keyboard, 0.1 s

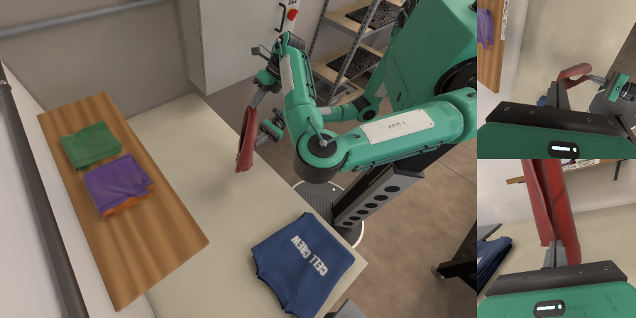R 123 791 660, -73 21 -65, -67 0 75, 2. L 84 526 617, -42 88 -20, 61 44 66, 2. Base. Camera 1776, 4 81 58, 100 -5 0

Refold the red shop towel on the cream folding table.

R> x1 L> z3
